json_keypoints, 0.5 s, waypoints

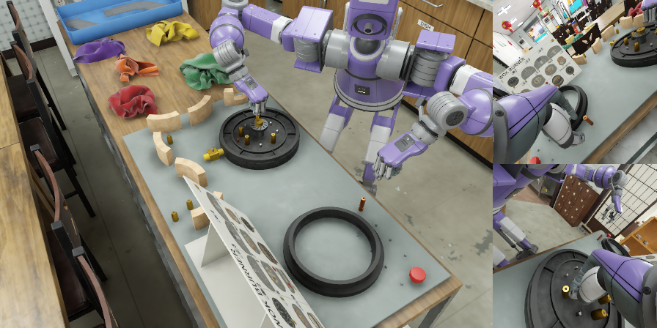R 315 -285 87, 0 0 -100, 26 97 0, 0, tips 14 40 124, 17 51 125, 6 44 70, -10 41 62. L 483 168 146, 0 0 -100, -70 71 0, 15, tips 15 -26 125, 16 -68 125, 7 -43 74, -10 -40 66. Base. Camera 1280 175 967, -61 -32 -73, -43 90 -4
{"right": {"points": [315.6, -284.4, 206.8, 312.7, -294.4, 86.8, 317.8, -275.0, 86.7], "thumb": [13.8, 40.3, 123.8], "index": [16.8, 50.5, 125.0], "middle": [6.2, 43.7, 69.9], "ring": [-10.1, 40.9, 61.9]}, "left": {"points": [482.5, 167.7, 266.4, 470.2, 180.5, 146.5, 494.8, 155.7, 146.4], "thumb": [15.1, -25.5, 124.6], "index": [15.5, -67.9, 125.0], "middle": [6.6, -43.2, 73.7], "ring": [-9.9, -40.3, 66.0]}, "base": [0.0, 0.0, 0.000]}

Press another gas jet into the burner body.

{"right": {"points": [315.0, -285.1, 193.7, 311.9, -295.2, 73.7, 317.2, -275.6, 73.7], "thumb": [15.6, 46.8, 121.3], "index": [17.9, 42.7, 122.1], "middle": [6.2, 43.8, 70.0], "ring": [-10.1, 40.9, 62.0]}, "left": {"points": [482.5, 167.6, 266.5, 470.0, 180.3, 146.5, 494.7, 155.4, 146.4], "thumb": [15.1, -24.9, 123.8], "index": [15.5, -67.6, 124.9], "middle": [6.5, -43.7, 73.8], "ring": [-9.9, -39.9, 65.5]}, "base": [0.1, 0.1, 0.000]}
